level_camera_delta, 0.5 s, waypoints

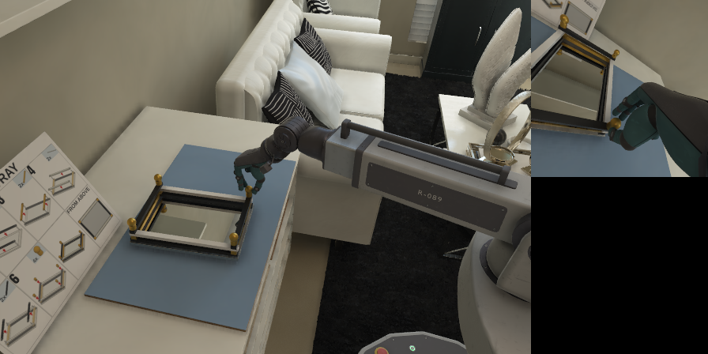R -29 747 884, 0 100 -1, -84 0 54, 21, tips 14 29 123, 24 65 123, 6 64 123, -7 29 69, -17 30 61. Base. Camera 839, 1 63 78, 100 -2 0

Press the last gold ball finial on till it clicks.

R500484500500500500479t502513496i500489498m500490498r499502508l499502509 B500500500
